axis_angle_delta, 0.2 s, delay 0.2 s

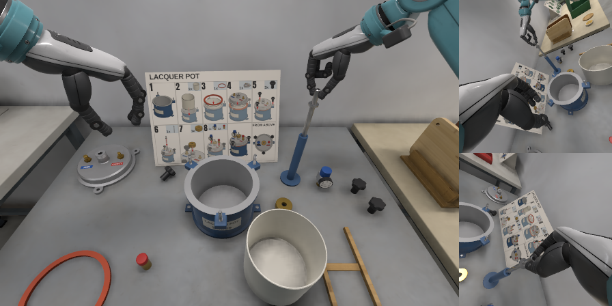R 615 -201 1065, 0 0 -100, 71 70 0, 0, tips 17 37 124, 16 57 125, 7 45 63. L 460 177 1093, 0 0 -100, -66 75 0, 30, tips 15 -24 124, 21 -69 125, 4 -70 125. Base. Head 0 44. Camera 181 0 1291, 72 0 -69, 0 -100 0

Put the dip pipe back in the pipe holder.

right position: 0.0 0.0 -3.5; thumb: 0.1 1.3 -0.4; index: 0.3 -1.4 -0.5; middle: 0.0 0.0 0.0
left position: 0.0 0.0 0.0; gripper: 3.0; thumb: 0.0 0.0 0.0
head: 0.0 0.1
